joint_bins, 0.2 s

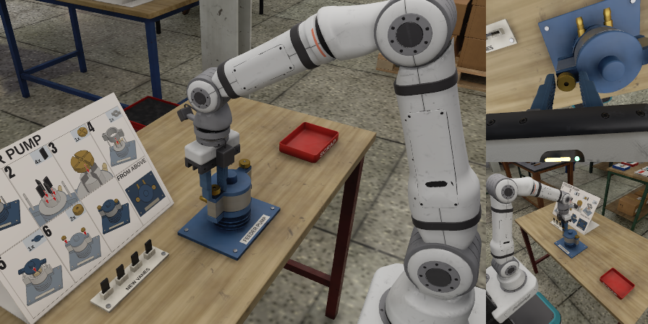R joints 0 12 110 0 58 16, 513 -3 137, 0 0 -100, -28 -96 0, 33. Torso joints 414. Camera 113 694 725, 36 -76 -55, -90 -44 0

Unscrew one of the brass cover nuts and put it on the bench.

128 128 129 128 128 129 0 128
